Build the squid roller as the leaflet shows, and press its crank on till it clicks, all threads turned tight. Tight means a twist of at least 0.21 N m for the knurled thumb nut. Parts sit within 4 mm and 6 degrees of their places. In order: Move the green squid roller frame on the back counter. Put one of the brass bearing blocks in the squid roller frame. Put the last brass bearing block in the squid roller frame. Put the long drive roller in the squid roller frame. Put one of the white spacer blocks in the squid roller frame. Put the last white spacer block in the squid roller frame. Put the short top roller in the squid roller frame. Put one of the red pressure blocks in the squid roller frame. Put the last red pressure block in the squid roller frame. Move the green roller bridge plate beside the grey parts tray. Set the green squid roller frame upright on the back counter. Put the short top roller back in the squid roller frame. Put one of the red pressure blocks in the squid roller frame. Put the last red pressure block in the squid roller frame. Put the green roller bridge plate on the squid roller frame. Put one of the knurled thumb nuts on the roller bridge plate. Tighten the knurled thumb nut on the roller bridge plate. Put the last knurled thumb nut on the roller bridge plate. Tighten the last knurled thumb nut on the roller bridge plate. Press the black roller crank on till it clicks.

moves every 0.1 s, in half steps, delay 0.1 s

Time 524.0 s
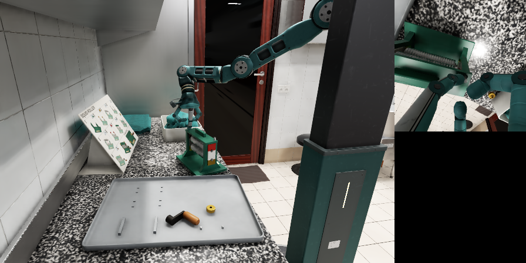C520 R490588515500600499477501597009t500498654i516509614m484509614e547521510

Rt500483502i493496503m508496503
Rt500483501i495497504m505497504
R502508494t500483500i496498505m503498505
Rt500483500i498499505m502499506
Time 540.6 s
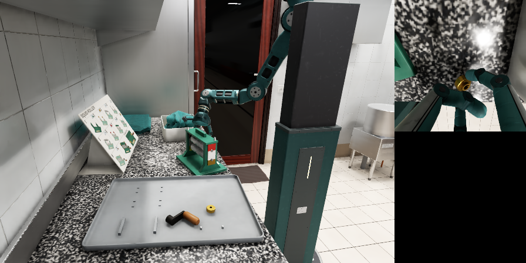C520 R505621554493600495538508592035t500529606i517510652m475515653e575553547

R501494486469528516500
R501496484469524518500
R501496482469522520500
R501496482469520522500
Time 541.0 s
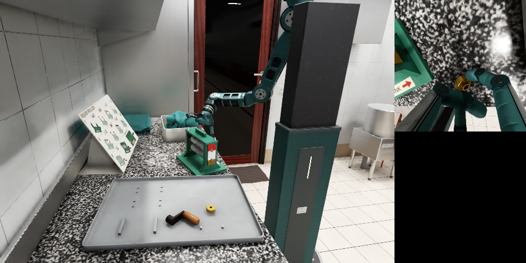C520 R505620550478594474554534577035t500529606i517510652m475515653e583555547

R501498482469520526500
R501498486471522528500
R504498492473524527500
R504498498477528527500
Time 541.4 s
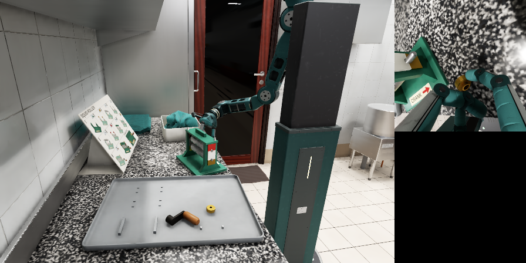C520 R504619546456580459556560558035t500529606i517510652m475515653e589557545

R504500508479532525500
R507504516481534523500
R509506520485532519500
R511506521491530515500
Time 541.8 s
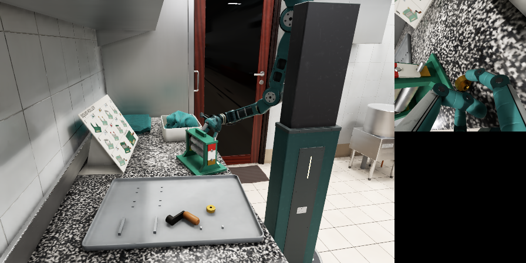C520 R504619547433563461553578534035t500529606i517510652m475515653e595558542

R511506521493524510500
R511506517494518506500
R507504510498510504500
R502502502
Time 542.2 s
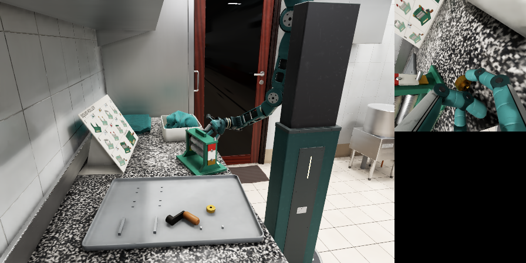C520 R506620552422555471551584519035t500529606i517510652m475515653e598559540

hold
hold
hold
R500506500
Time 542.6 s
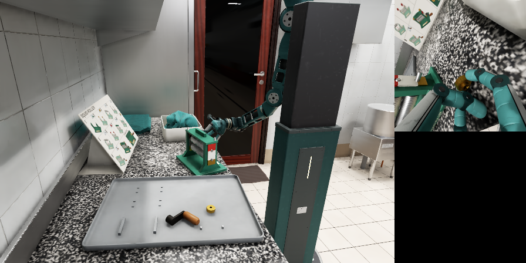C520 R507620552421554472551584519035t500529606i517510652m475515653e598559540

R500512500
R500514500
R500514500
hold
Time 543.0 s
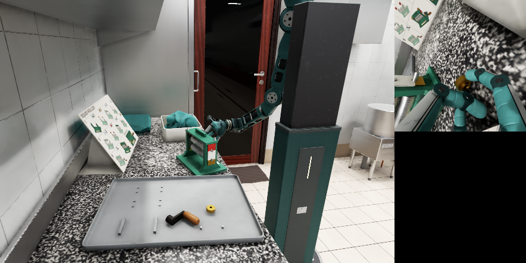C520 R507622552421554472551584519035t500529606i517510652m475515653e596558542

hold
hold
Ri512507500m492505500
Ri510506498m487507499
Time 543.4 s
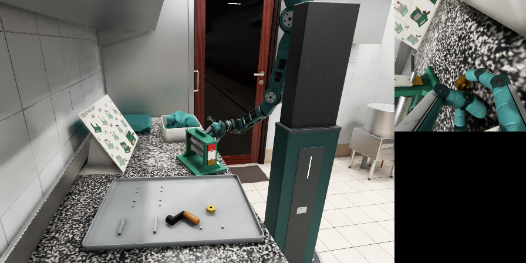C520 R507623552421554472551584519035t500529606i517510652m475514653e595558543

Rm487508499
Ri505503500m495503500
Ri501500501m499501501
Ri499499502m503498503
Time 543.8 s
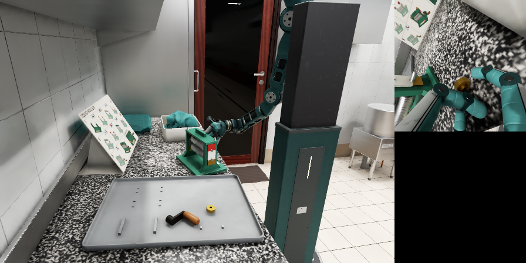C520 R507623552421554472551584519048t500529606i526515651m467519651e595558543

Rm505497503
Rm507496503
Rm508496501
Rm506497499
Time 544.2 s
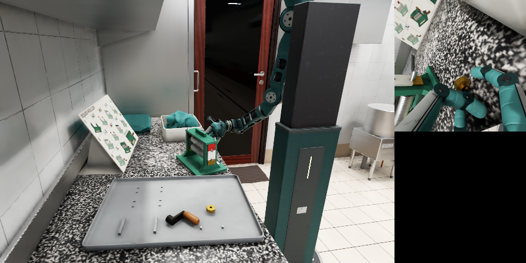C520 R507623552421554471551584519045t500529606i525515653m471517654e596558543

Rm501500498
R500500500m496502498
Rm494503499
hold
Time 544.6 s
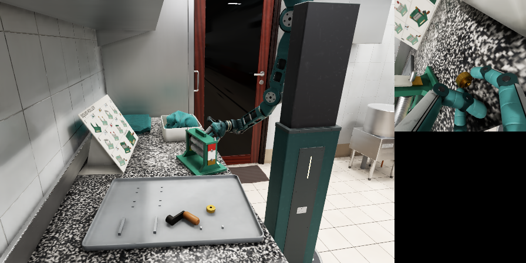C520 R507623552421554472551584519042t500529606i525515653m475515653e595558543

hold
Rm498501500
Rm497502500
Rm496502499
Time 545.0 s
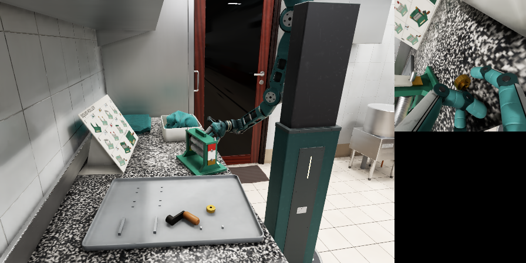C520 R507623552421554472551584519045t500529606i525515653m471517653e595558543

Rm495503500
hold
Ri505503500
Rm498501502
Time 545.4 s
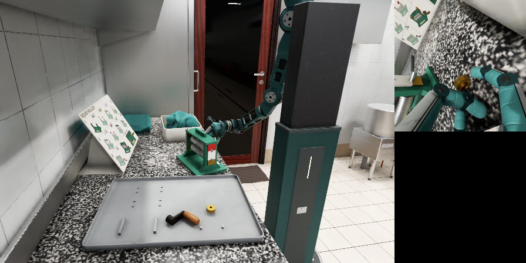C520 R507623552421554472551584519046t500529606i525515653m469518652e595558543

Rm499501502
Rm500500503
Rm500500502
Rm500500501
hold
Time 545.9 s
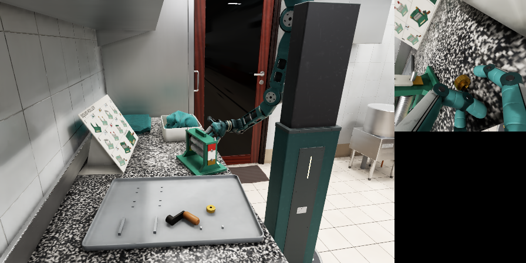C520 R507623552421554471551584519049t500529606i530517653m470517654e595558543

Rm499500498
Rm499501497
Rm498501496
Rm498501498
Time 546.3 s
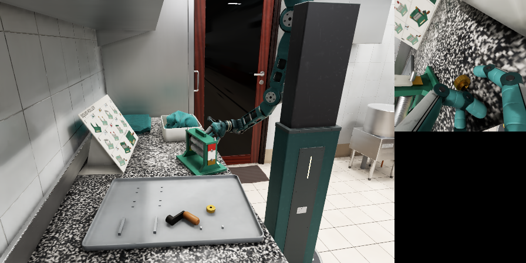C520 R507623552421554472551584519049t500529606i530517652m470517652e595558543

Ri501501500m499500501
Ri502501500m500500502
R498500498500500496500i503501500m501499502
R493498490505496484500m501499502
R489496485511494471500
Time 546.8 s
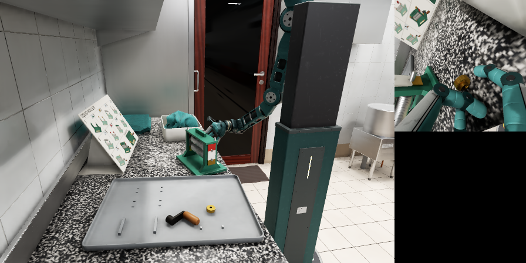C520 R507623552422555472552583519050t500529606i530517652m469518652e596558542

R489496487512496465500i501501501
R492496492512498465500i500500501
R494496496514500465500i499499500m500500499
R494498498514500465500
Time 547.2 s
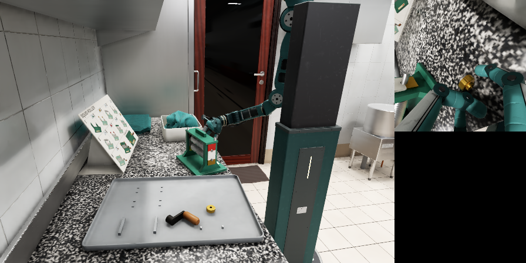C520 R505623550438574475569567527050t500529606i532518653m470517653e601559537

R492498498514500467500
R492498498514500467500
R494500498514500465500
R496502498512502465500
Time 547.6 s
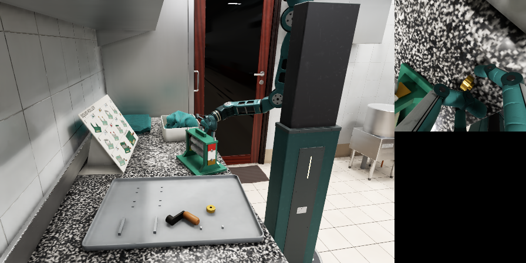C520 R504623549459590484583544534049t500529606i531518652m470517652e599559537

R494502498514502465500
R494504498514500463500
R496504498514500463500
R496504498514500463500
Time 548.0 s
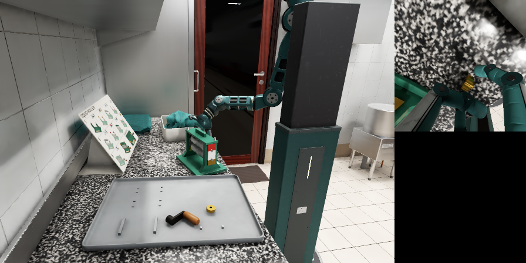C520 R503624549481598493591521536049t500529606i531518652m470517652e590558539

R496502498514500465500
R494502498514500465500
R494506498514500465500
R496506498514500463500
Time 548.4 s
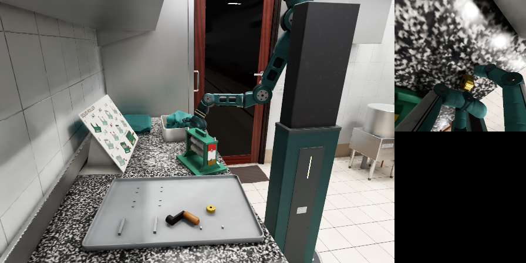C520 R503625549511599504593489536049t500529606i531518652m470517652e577554540

R496506498514500465500
R494506498514500467500
R496508498512500469500
R498506498511500475500
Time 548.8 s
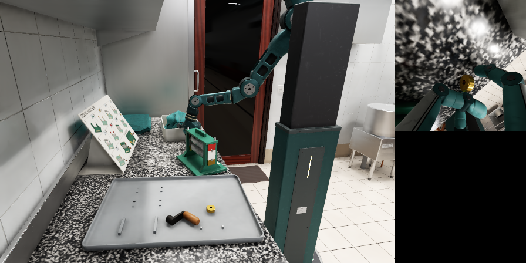C520 R503626549536592514586461533049t500529606i531518652m470517652e560546540

R502502500505500488500
hold
hold
hold
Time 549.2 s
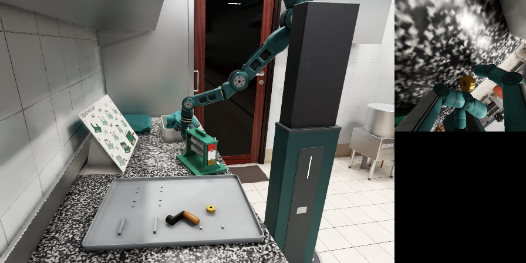C520 R503626549546587519581450531049t500529606i531518652m470517652e550539539

hold
hold
R502502498500496498500
R504502498500494498500
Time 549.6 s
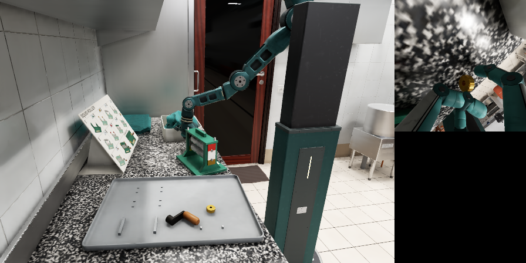C520 R503626549546587518581450531049t500529606i531518652m470517652e550539539

hold
hold
hold
hold
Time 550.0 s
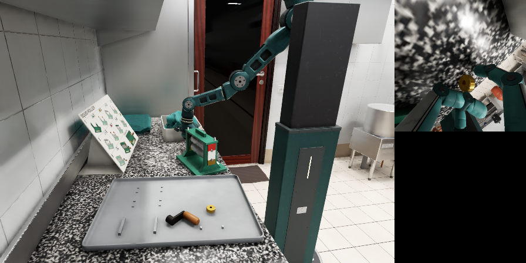C520 R503627549546586520580450533049t500529606i531518652m470517652e550539539

Ri491495500m508496500
hold
hold
hold
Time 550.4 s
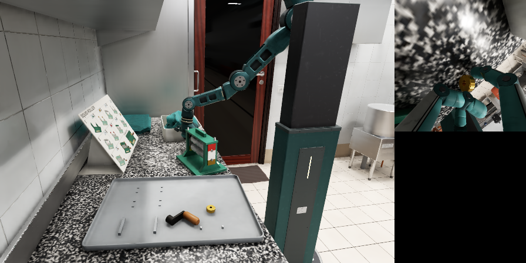C520 R503627549546586520580450533040t500529606i524514653m476514652e550539539

hold
hold
hold
hold
hold
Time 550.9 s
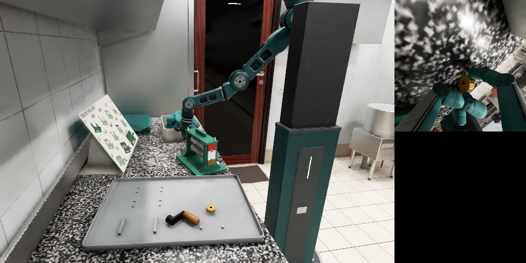C520 R503627549546586520580450533037t500529606i522513652m477513652e550539539

Ri498499500m502499500
hold
Rm503498500
Ri497498500m504498500
Ri496497499m505497499
Ri494497499m506497499
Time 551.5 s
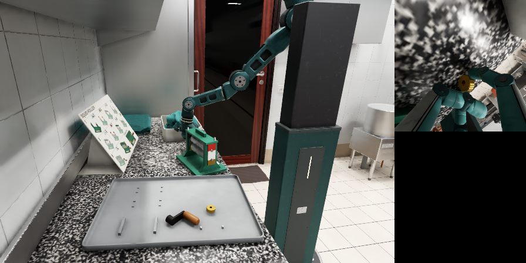C520 R503627549546586520580450533036t500529606i522513653m479512653e550539539

Ri493496498
Ri493496497m506497498
Ri492496496m506497497
hold
hold
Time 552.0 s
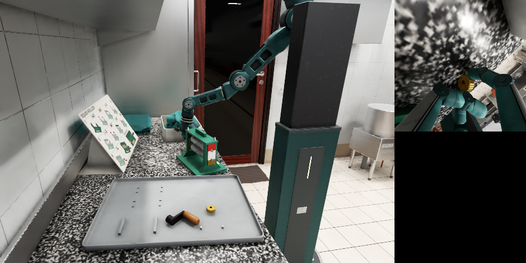C520 R503627549546586520580450533035t500529606i521512653m479512653e550539539

hold
Ri501500500m501500499
Rm501499499
hold
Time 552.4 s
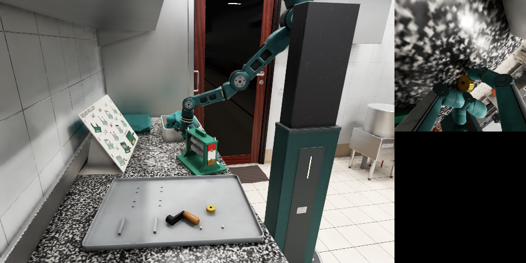C520 R503627549546586520580450533035t500529606i521512652m479512653e550539539

Ri498499500m503498499
Ri496498499m504498498
Ri495497499m505497498
hold
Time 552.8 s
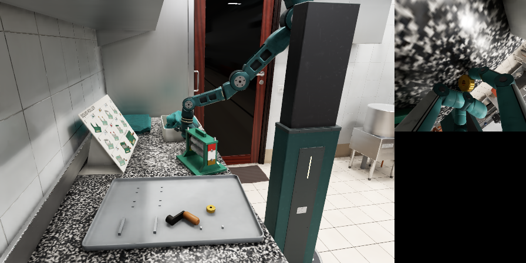C520 R503627549546586520580450533036t500529606i522513653m479512652e550539539

hold
hold
R500488500
R500478500i498499499m500500501
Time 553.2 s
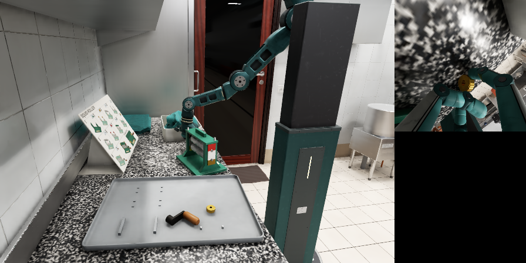C520 R503627549546586520580450533035t500529606i521512653m479512652e550539539

R502484500i497498498
Ri496498497
R500498500i496498497m503498500
Rm505497498
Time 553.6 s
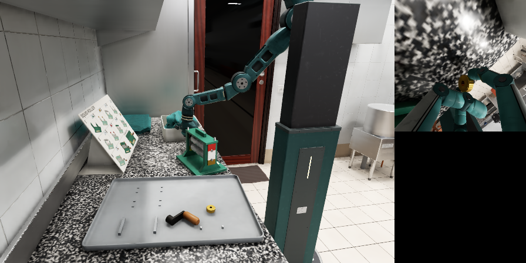C520 R504624549546586520580450533036t500529606i520512652m478513654e552541539

Rm508496497
hold
R500498502496500506500
R502496504491498518500
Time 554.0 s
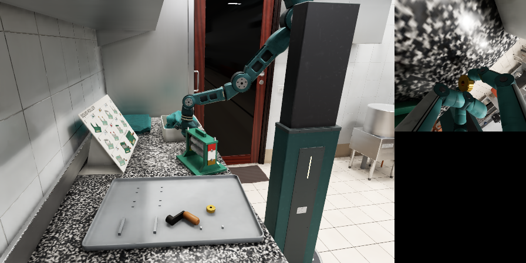C520 R503624549546586520580450533035t500529606i521512651m479512653e552541539

R504496508487498529500
R505494510486498533500
R504492508486498533500
R504492506486500533500
